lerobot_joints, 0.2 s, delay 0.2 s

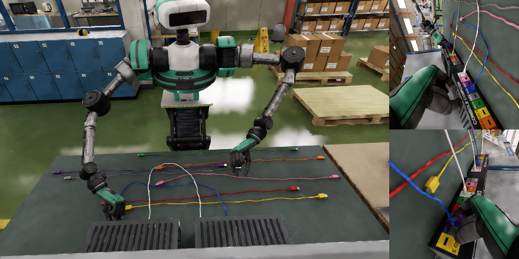R joints 54 45 -71 58 127 -33 -134, 632 -282 45, 71 -4 -70, 0 100 -6, 2, tips 21 36 123, 16 60 125, 7 45 63, -10 44 56, -22 42 50. L joints 108 69 -138 112 45 3 -28, 503 215 154, 77 -1 -64, 2 100 0, 9, tips 15 -30 124, 15 -64 125, 7 -43 74, -10 -40 66, -22 -39 60. Torso joints 337. Base. Camera 1079 38 795, -81 0 -59, 2 100 -3
{"right_j1.pos": 54.1, "right_j2.pos": 45.2, "right_j3.pos": -71.1, "right_j4.pos": 57.6, "right_j5.pos": 127.4, "right_j6.pos": -32.8, "right_j7.pos": -134.4, "right_grip.pos": 2, "right_thumb_x.pos": 21.2, "right_thumb_y.pos": 35.8, "right_thumb_z.pos": 122.5, "right_index_x.pos": 15.8, "right_index_y.pos": 60.0, "right_index_z.pos": 125.1, "right_middle_x.pos": 6.8, "right_middle_y.pos": 44.8, "right_middle_z.pos": 62.5, "right_ring_x.pos": -10.1, "right_ring_y.pos": 43.5, "right_ring_z.pos": 56.0, "right_little_x.pos": -21.8, "right_little_y.pos": 41.7, "right_little_z.pos": 50.3, "left_j1.pos": 108.2, "left_j2.pos": 68.8, "left_j3.pos": -138.4, "left_j4.pos": 112.0, "left_j5.pos": 45.2, "left_j6.pos": 3.0, "left_j7.pos": -28.0, "left_grip.pos": 9, "left_thumb_x.pos": 14.9, "left_thumb_y.pos": -30.0, "left_thumb_z.pos": 124.4, "left_index_x.pos": 15.3, "left_index_y.pos": -64.0, "left_index_z.pos": 125.4, "left_middle_x.pos": 6.5, "left_middle_y.pos": -43.5, "left_middle_z.pos": 74.3, "left_ring_x.pos": -9.5, "left_ring_y.pos": -40.4, "left_ring_z.pos": 65.6, "left_little_x.pos": -21.6, "left_little_y.pos": -39.1, "left_little_z.pos": 59.6, "t1.pos": 337.1, "forward.pos": 0.0, "left.pos": 0.0, "turn_left.pos": 0.0}

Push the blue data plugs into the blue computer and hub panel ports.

{"right_j1.pos": 54.6, "right_j2.pos": 43.4, "right_j3.pos": -70.5, "right_j4.pos": 54.6, "right_j5.pos": 127.7, "right_j6.pos": -33.4, "right_j7.pos": -135.7, "right_grip.pos": 0, "right_thumb_x.pos": 21.4, "right_thumb_y.pos": 73.5, "right_thumb_z.pos": 101.1, "right_index_x.pos": 24.9, "right_index_y.pos": 17.8, "right_index_z.pos": 98.9, "right_middle_x.pos": 6.7, "right_middle_y.pos": 44.8, "right_middle_z.pos": 62.8, "right_ring_x.pos": -10.2, "right_ring_y.pos": 43.6, "right_ring_z.pos": 56.1, "right_little_x.pos": -22.1, "right_little_y.pos": 41.7, "right_little_z.pos": 50.0, "left_j1.pos": 108.1, "left_j2.pos": 68.2, "left_j3.pos": -138.4, "left_j4.pos": 111.5, "left_j5.pos": 45.4, "left_j6.pos": 3.2, "left_j7.pos": -27.8, "left_grip.pos": 9, "left_thumb_x.pos": 14.9, "left_thumb_y.pos": -30.1, "left_thumb_z.pos": 124.4, "left_index_x.pos": 15.2, "left_index_y.pos": -64.2, "left_index_z.pos": 125.4, "left_middle_x.pos": 6.5, "left_middle_y.pos": -43.5, "left_middle_z.pos": 73.5, "left_ring_x.pos": -9.6, "left_ring_y.pos": -40.2, "left_ring_z.pos": 64.9, "left_little_x.pos": -21.4, "left_little_y.pos": -39.1, "left_little_z.pos": 59.6, "t1.pos": 337.1, "forward.pos": 0.0, "left.pos": 0.0, "turn_left.pos": 0.0}
